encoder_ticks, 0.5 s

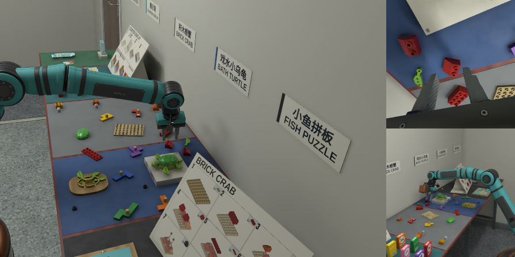R joints 17 31 71 15 75 -92, 948 -210 62, 14 22 -96, -94 32 -6, 41. Camera 309 -1294 826, 49 71 -50, 84 -53 8
2240,2399,2851,2222,2898,1002,41

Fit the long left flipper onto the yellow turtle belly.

2228,2513,2674,2272,2939,1055,41
